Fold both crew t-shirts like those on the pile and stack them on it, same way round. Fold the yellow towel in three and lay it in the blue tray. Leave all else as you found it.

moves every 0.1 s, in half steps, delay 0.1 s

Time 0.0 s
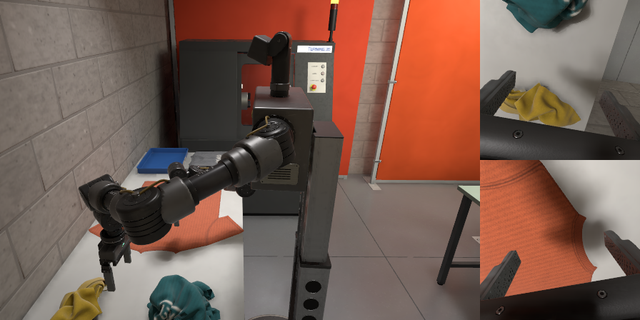C523 R437697550500600500493500400110e506667575 L411680443500600500493500400110e450598400

hold
R498500500
R491498506505498503500
R476494513510496510500
R459490522517494517500
R440486529523492524500e462488546
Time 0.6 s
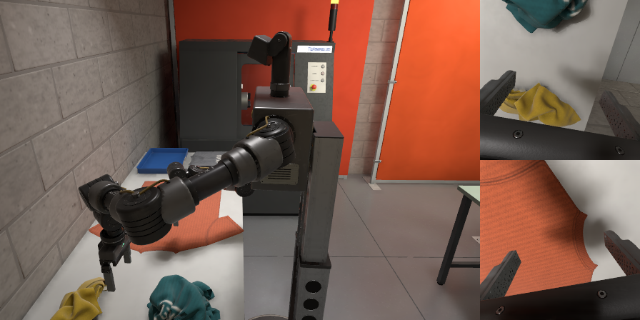C523 R435697551498600503494503400110e505667577 L411680442500600500493500400110e450598400

R426482538530490531500e450482558
R415478546533488536500e442474572
R409474556536484540500e433464590
R405474569536482542500e429452601
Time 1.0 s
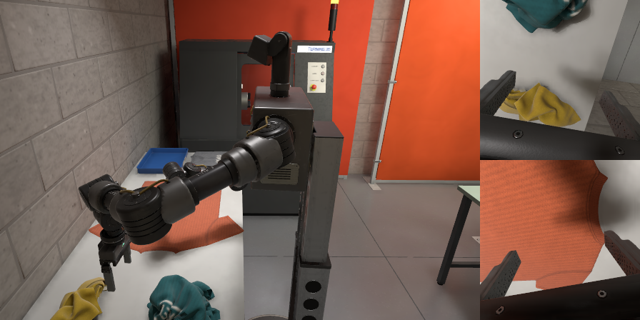C523 R422694557478595521498521402110e496664588 L411680442500600500493500400110e450598400

R406476583536480540500e429440611
R410480606535480536500e429424621
R416482636534482530500e435408628
R430484668531486523500e445394632
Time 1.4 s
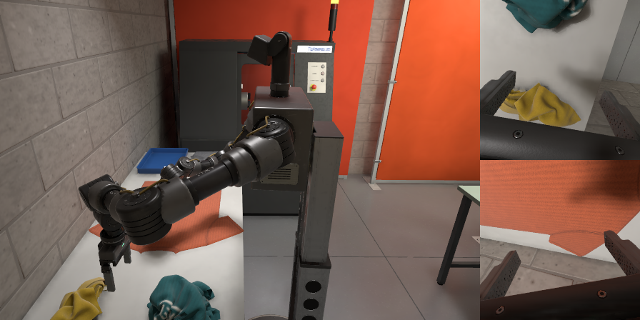C523 R402689576449576540502547412110e479648614 L411680442500600500493500400110e450598400

R447482705529492513500e460382636
R472476743525504503500e476372635
R501464777519518494500e496366629
R534446801512532490500e517364623
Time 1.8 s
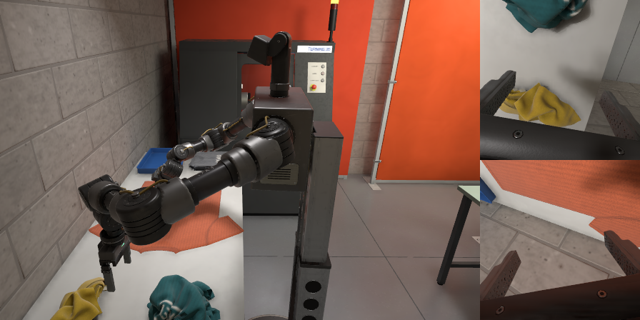C523 R394686609441564550501562421110e473630634 L410680442500600500493500400110e450598400

R566428811504546487500e536364617
R597412799494558491500e554368606
R620402769483566495500e570380593
R636398735474570501500e583386582
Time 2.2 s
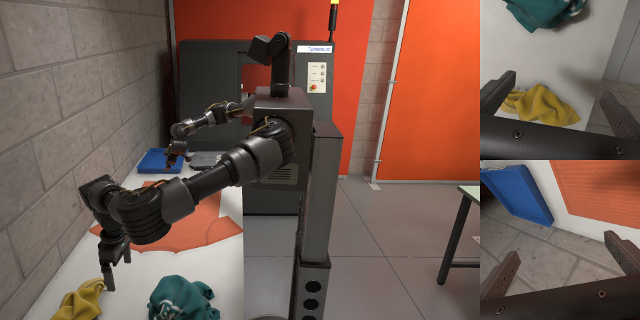C523 R404674667460565565485565426110e479604657 L410680443500600500493500400110e450598400

R639404688463570507500e590404569
R637412647458568514500e594418556
R626426607453564521500e594434543
R614438578453556523500e594448537
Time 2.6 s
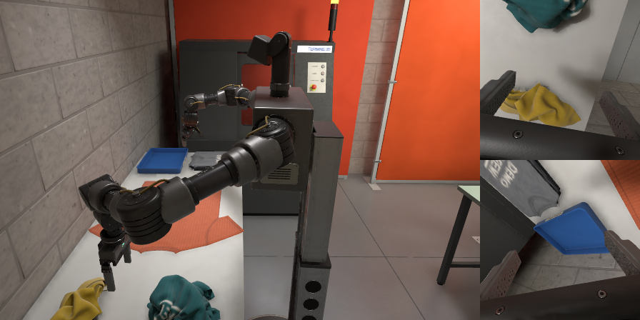C523 R430656705487578561449548429110e497585671 L411680443500600500493500400110e450598400

R597448553456548525500e587462529
R584458535462542523500e579476518
R569468520465534521500e568486514
R555476512471528518500e554492508
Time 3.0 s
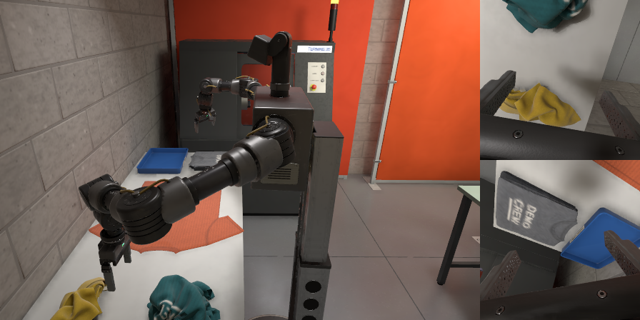C523 R450645717491591540421518441110e514577677 L411680443500600500493500400110e450598400

R540482507478520514500e542494504
R525490503487514508500e527496501
R513496502493506503500
R502498500
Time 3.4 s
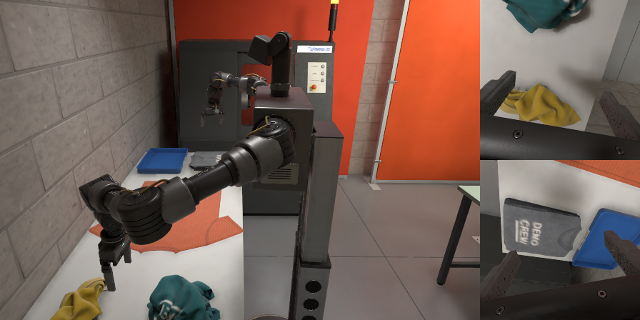C523 R459642719487595527412501452110e523576678 L411680443500600500493500400110e450598400

R498500500500500500500
R498500498
hold
R500500498500498500500 L502498500500502500500
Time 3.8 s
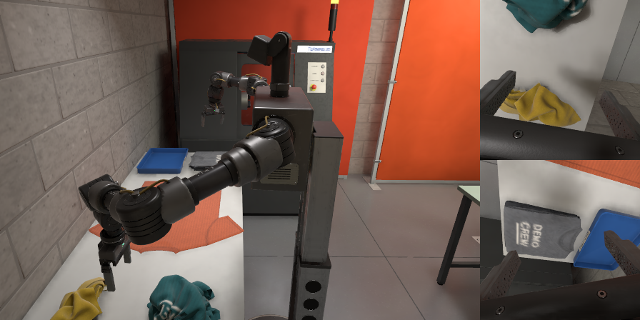C523 R459642719486596526412500453110e523576678 L410680443500600500493500400110e450598400

R494504491500492500500 L504500501500506500500
R486508480502484498500 L505500505500512500500e496488501
R478514468501474496500 L507500507500520500500e494480501
R470518459503466493500 L508498509500526500500e494472499
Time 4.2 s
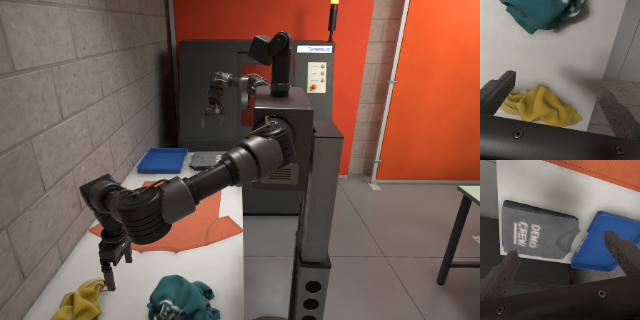C523 R458642718486596525414501449110e523576678 L411680443500600500489500401110e450597400

R467522453503462493500 L512500510500530500500e494476501
R466522449503458493500 L514502512500532500500e494474501
R468522447503458493500 L514500512500534500500e494472501
R468522447503456493500 L516502511500534500500e494470501
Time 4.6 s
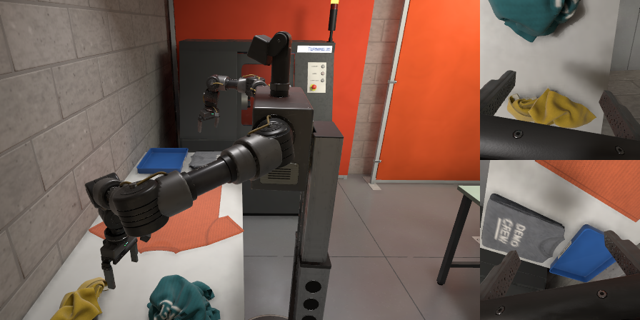C523 R452646709484596524429505430110e521576678 L413680445500600500471500404110e448592400

R470522447503456493500 L514500512500534500500e493470503
R470522447502456491500 L514500510500534500500
R474524446502458491500 L514500510500534500500
R474522446503458493500 L516500509500532500500
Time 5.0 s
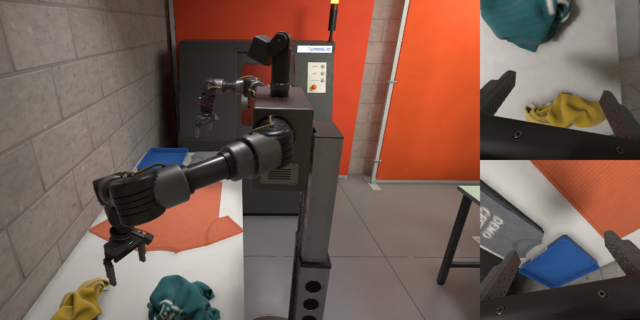C523 R446651698482596520455511411110e516578677 L416680447500600500447500415110e447587401

R478522445503458493500 L516502509500532500500
R479522445503456493500 L516502509500534500500
R484522446503456493500 L516502509500534500500
R486522448503458493500 L516502509500534500500
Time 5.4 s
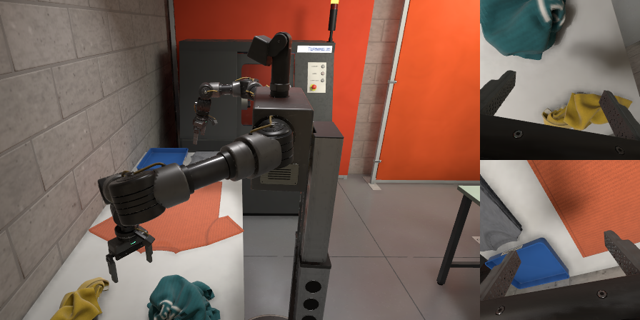C523 R442655689482597518479514403110e513579677 L419680449500600500432500427110e447587401

R488520445502458491500e479498496 L518500509500534498500
R490520445502458491500 L518500509500534498500
R494520444502456491500 L516502509500534500500
R496522446501458494500 L516502509500532500500
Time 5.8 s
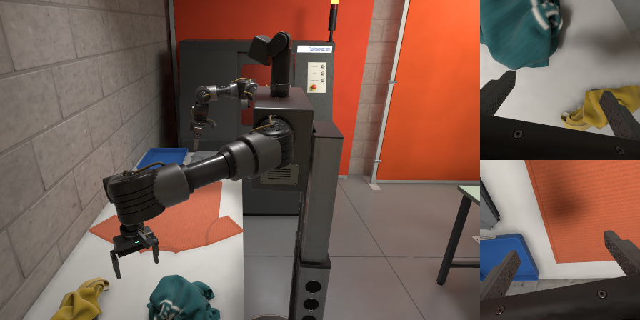C523 R439659679482597514508516402110e509579676 L422680450500600500417500444110e447587401

R500520445501458494500 L518502509500532500500
R502520445501458494500 L518502507500532500500
R503520442500456492500 L518502507500532500500
R503520442500456492500 L518502507500532500500
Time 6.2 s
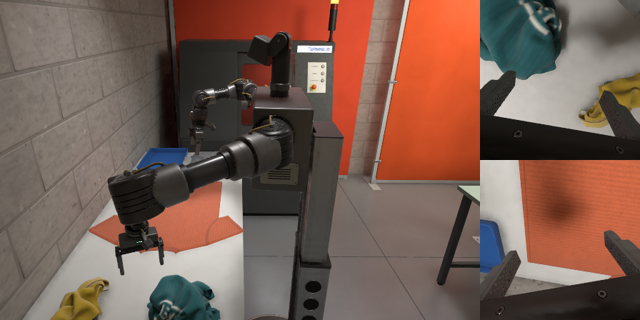C523 R439664667483598510539516409110e506581675 L426681452500600500406500466110e447587401

R505520440500456492500 L518502507500532500500e498496502
R507522440501458494500 L520504507502532500500e500496500
R509520437501458494500 L520504507500532500500e498498502
R509520439501456494500 L522504506500534500500e498500502
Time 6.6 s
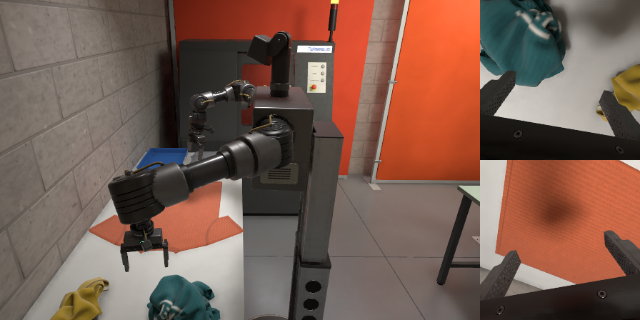C523 R439667657486599507561514422110e503581674 L428681454500600500401500484110e446587402

R507518440500456492500 L520502507500534500500
R507520442499456492500 L518504507500532500500
R509520441499458492500 L517504505500532500500
R511520441501458494500 L520506507500532500500
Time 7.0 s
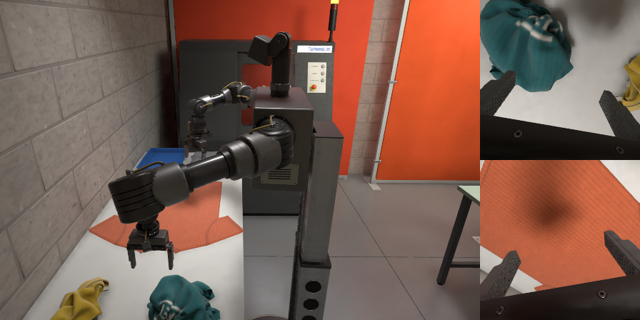C523 R441671645489599503582511443110e498583672 L432682455500600500400500506110e446587402

R512518443501458494500e466504484 L522504506500532500500
R512518443501456494500 L522504506500532498500
R512516445500456492500 L522504506500532498500
R512518447500456492500 L520506507500532500500
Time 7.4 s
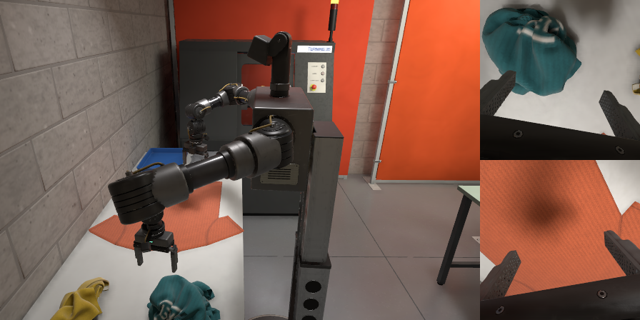C523 R443675635493600501595507468110e492585669 L436683456500600500404500527110e446588402

R511518449500458492500 L520506508500532500500
R512518453501458494500 L522504508500532500500
R514516453501458494500 L524504508500532500500
R514516457501456496500 L523504506500534500500
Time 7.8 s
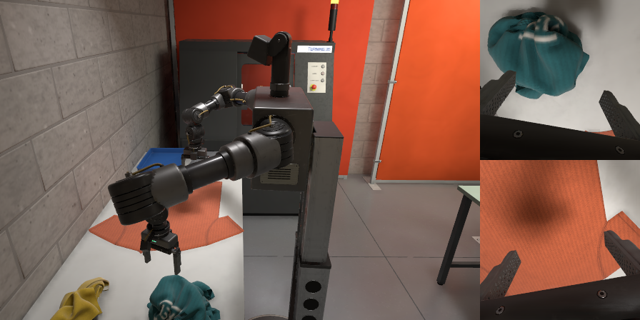C523 R445678625498600500600502496110e485587665 L440684457500600500411500547110e446589403

R515516459499456496500 L523506506500534500500
R515516459500456498500 L524504508500532500500
R515514459500456500500e477506484 L524504508500532500500e495498507
R517514460500456500500 L522504508500532500500
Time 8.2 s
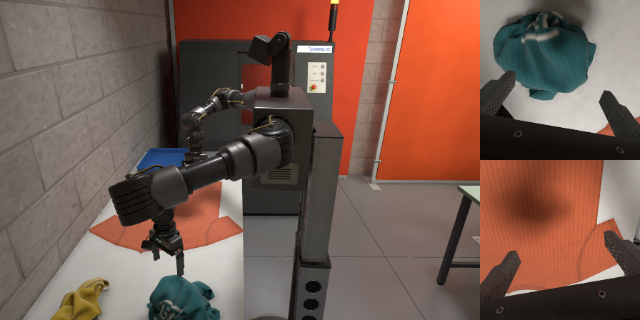C523 R448681617500600500597500525110e480589661 L444685459500600500424500565110e445590404

R519514462500458500500 L522504508500532500500
R521514461500456500500 L524506510500532500500
R524514463500456500500 L524506510500534500500
R524514465500456500500 L526506509500534498500
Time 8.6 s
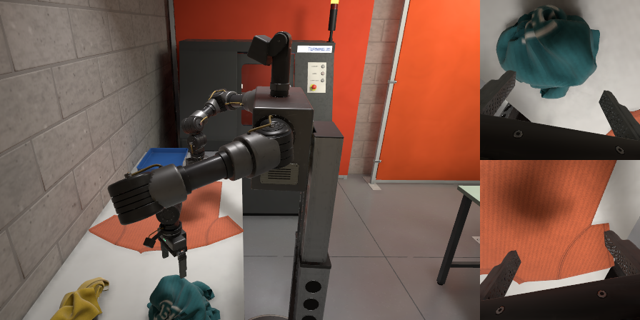C523 R451684609500600501586500552110e476591658 L449686460500600500439500579110e444590406

R526514467500458500500 L526504509500532500500
R526514467500456500500 L526504509500532500500
R528514466500456500500 L526506509500532500500
R528512466500456500500 L526506509500534500500
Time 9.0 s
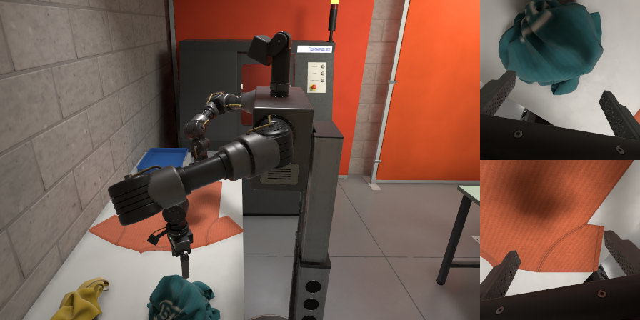C523 R456687603500600501567500574110e473594655 L453687462500600500458500591110e443592408

R529512468500456500500e482512481 L526506509500532500500
R531512470500456500500e483510483 L526506509500532500500
R531514472500456500500e480506481 L526506509500532500500
R534512473500458498500e475498476 L529506511500534498500
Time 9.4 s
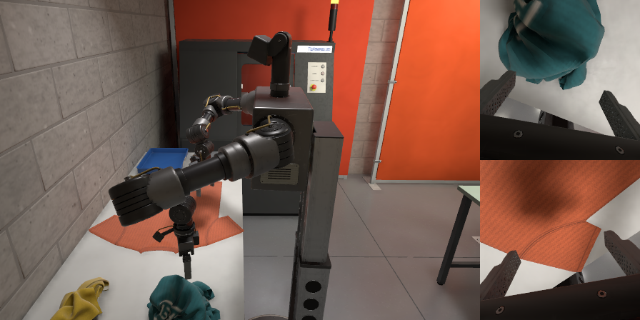C523 R461689596500600501543500590110e470597651 L458688464500600500479500598110e442595411

R532510476500460498500e478500478 L526504509500530500500
R529508478500464500500e484508481 L524504510500528500500
R523508481498470500500e492510487 L520504507500522500500
R518506488500478500500e494510491 L515504505500516500500
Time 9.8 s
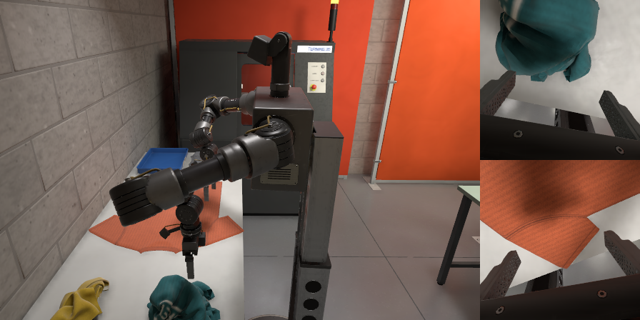C523 R467691592500600500517500599110e466598647 L463689465500600500499500600110e441597414

R509504494500488500500e497506494 L509502502500510500500
Re500504498
hold
hold
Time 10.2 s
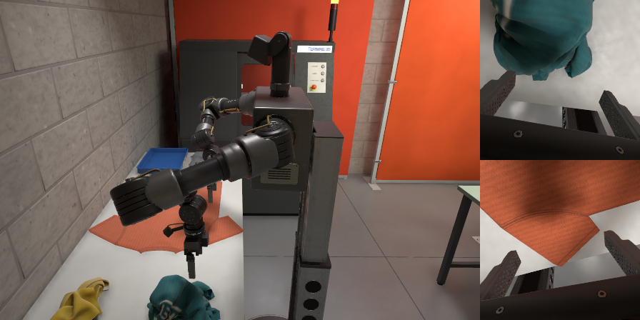C523 R469692590500600500507500600110e465599645 L465689466500600500507500600110e441598416

hold
B500500498
B500500493
B500500485
B500500477
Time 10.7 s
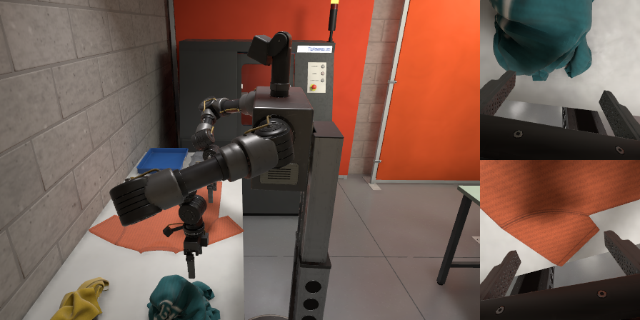C523 R470692590500600500508500600110e466599646 L465689467500600500508500600110e440598416

R502500502 B500500470
R503500504 L501500504 B500500463
B500500456
B500500450
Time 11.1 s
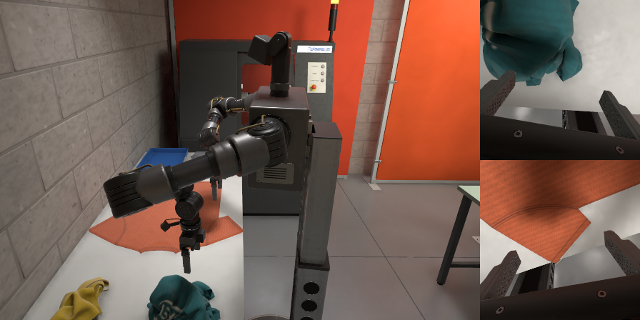C523 R476692597500600500516500599110e476599652 L461689474500600500516500599110e432598425

B500500444
B500500439
B500500433
L500498502 B500500428
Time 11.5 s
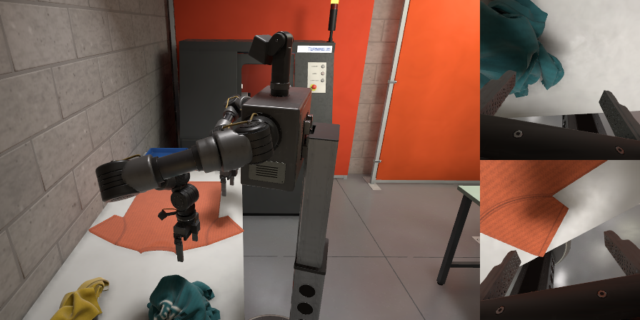C523 R489692607500600500531500595110e499599662 L455690488500600500531500595110e419598445

B500500424
R502500500 B500500421
B500500418
B500500416
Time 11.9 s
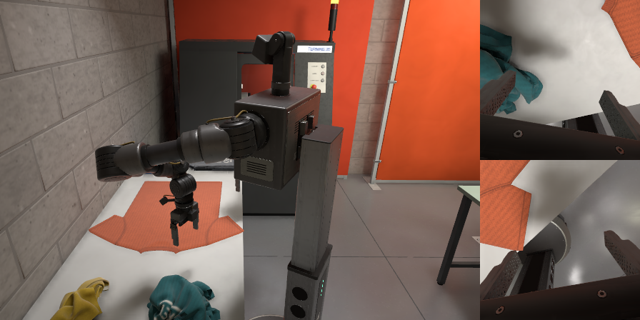C523 R510692617500600500551500586110e531599669 L451689509500600500551500586110e406598475

B500500413
B500500412
L500500500 B500500412
R502500500 B500500412
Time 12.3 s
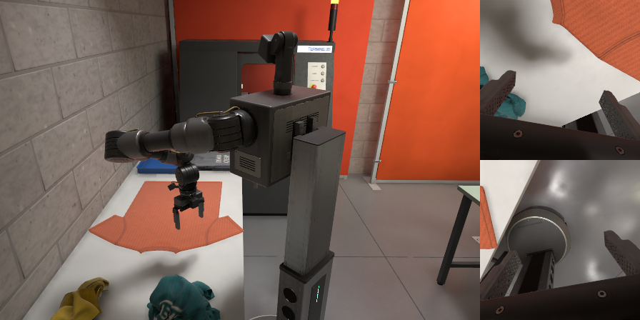C523 R536692623500600500571500571110e569599668 L451689533500600500571500571110e400598511

B500500413
B500500414
B500500417
B500500420
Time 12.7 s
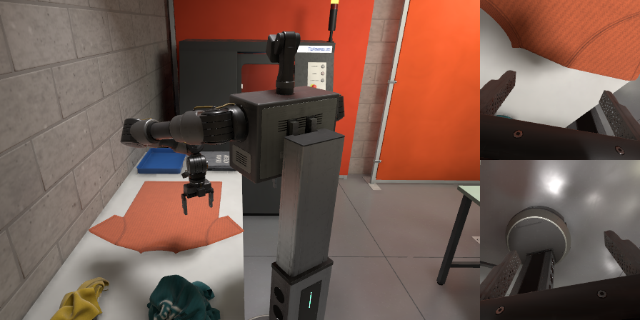C523 R563692622500600500586500551110e606599658 L458689556500600500586500551110e402598548

B500500423
B500500428
L500500498 B500500431
R498498500 B500500436
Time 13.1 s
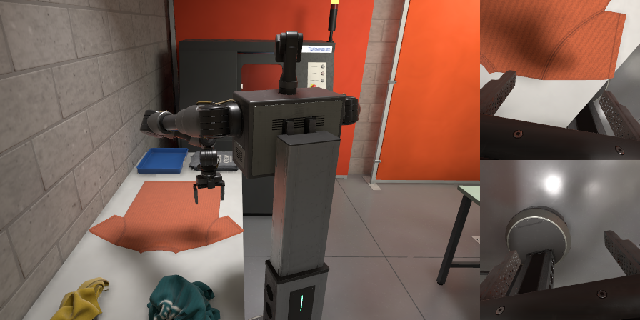C523 R585692616500600500595500530110e635599641 L469689575500600500595500530110e412598579

B500500442
B500500449
L498500498 B500500455
B500500463
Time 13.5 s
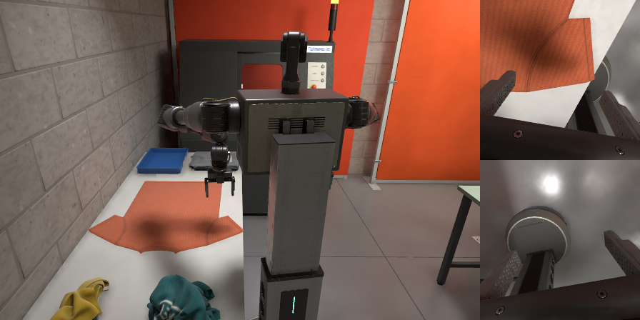C523 R602692608500600500599500513110e655599624 L480689587500600500599500513110e425598601

B500500469
B500500476
R498500500 B500500483
L498500498 B500500491
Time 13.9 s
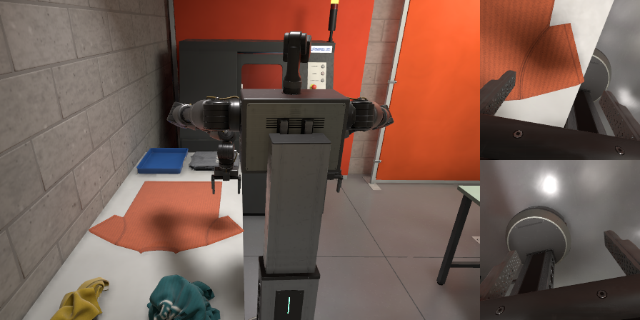C523 R610692603500600500600500504110e665599613 L486689593500600500600500504110e433598612

B502500498
B509500501
B519500501
B530500501
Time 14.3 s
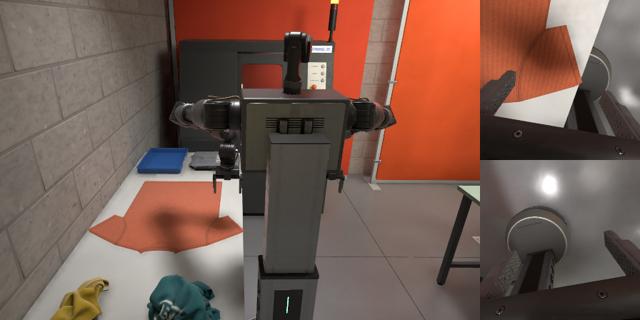C523 R611692603500600500600500502110e666599613 L487689595500600500600500502110e434598615

B540500501
B550500500
B557500500
B562500501
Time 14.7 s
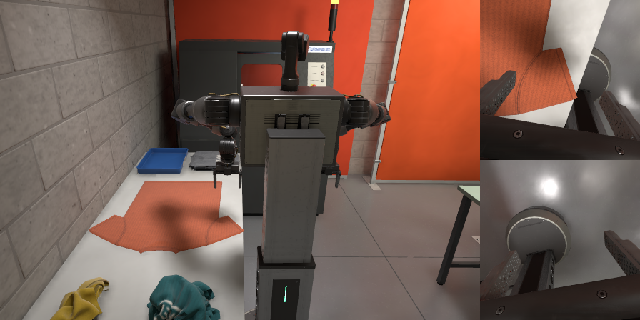C523 R611692619500600500600500503110e665599629 L487689611500600500600500502110e434598631

B567500501
B570500501
B571500501
B570500500
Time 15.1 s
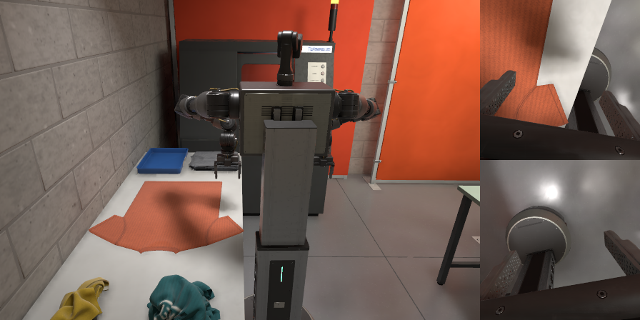C523 R610692646500600500600500503110e664599656 L486689638500600500600500503110e433598658

B569500500
B565500500
B560500501
B552500501
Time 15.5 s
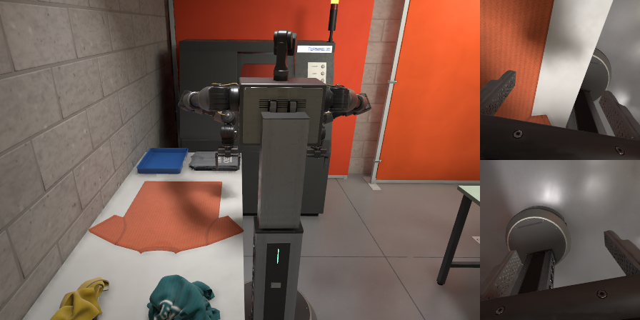C523 R609692675500600500600500503110e664599685 L485689667500600500600500503110e432598686

B545500501
B536500500
B526500500
B515500500
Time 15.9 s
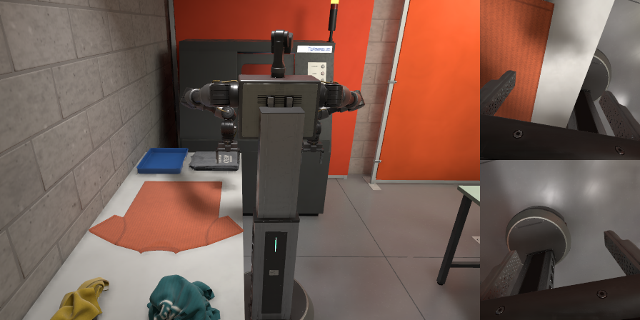C523 R608692695500600500600500503110e663599704 L484690687500600500600500503110e431598705

B505500501
B501500505
B501500511
B503500519
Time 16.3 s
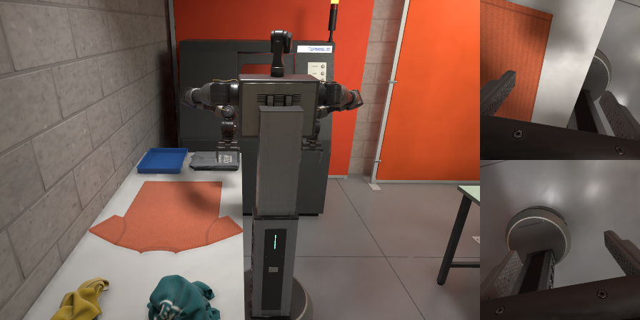C523 R607692699500600500600500504110e662599709 L484689690500600500600500503110e431598709

B504500526
R497502505 B505500534
R496500503 B506500540
R498498498500498500500 B507500547
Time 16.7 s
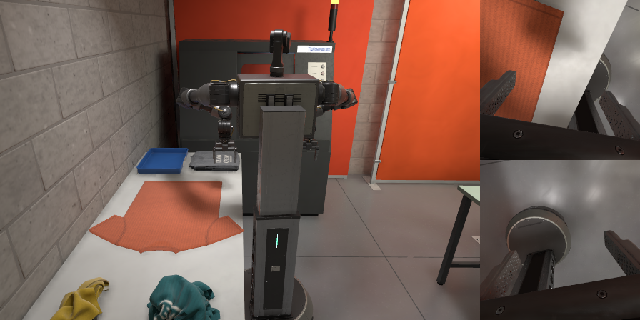C523 R601692705500600500599500511110e655599718 L479689687500600500599500510110e424598702

B508500552
L498500498 B509500558
R498500502 B510501563
B511501569
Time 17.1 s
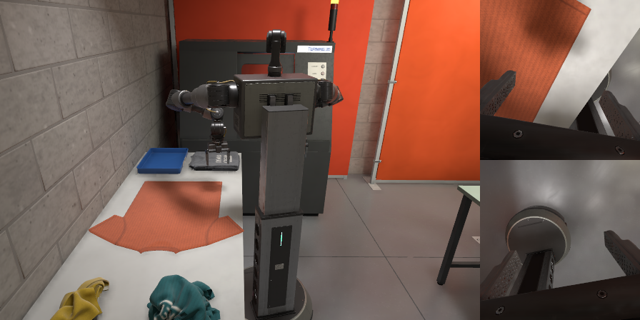C523 R587692715500600500597500526110e638599737 L468689679500600500597500525110e412598687

B511501573
R498500498 L500500498500498500500 B512501577
B513501579
B513501582
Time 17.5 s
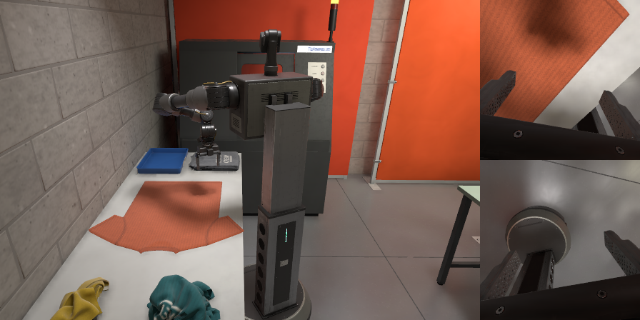C523 R564692727500600500589500545110e610599758 L455689667500600500589500545110e399598662

B513501584
B514501588
B514501588
B514501588
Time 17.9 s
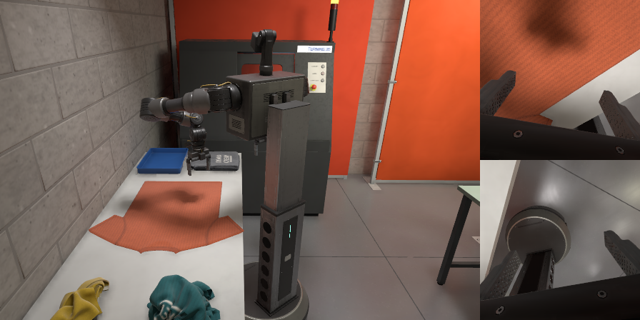C523 R535692734500600500575500566110e572599776 L445689649500600500576500565110e391598631

B514501588
B513501587
B513501588
B513501586
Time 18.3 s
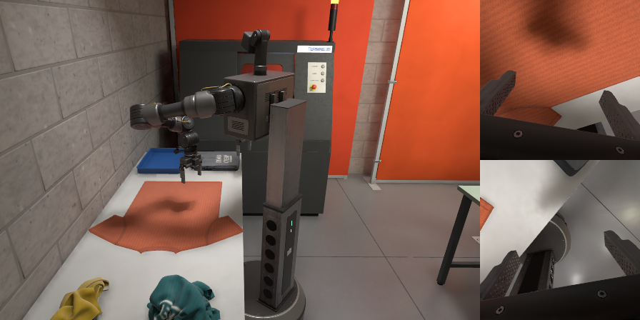C523 R504692733500600500557500583110e529599783 L438689629500600500557500582110e391598598

B513501582
L500500498 B513501579
B512501575
B511501572
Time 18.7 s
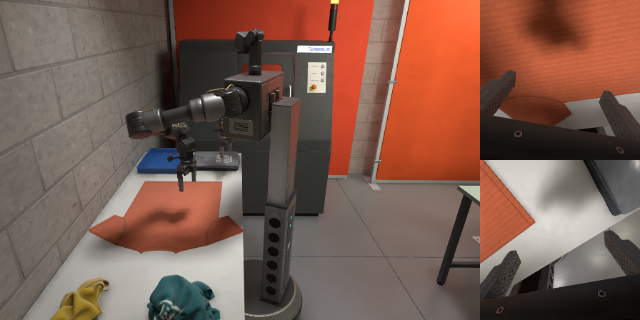C523 R476692726500600500535500594110e489599780 L436690608500600500535500594110e398598567

B510501567
B510501562
B509501556
B508501550
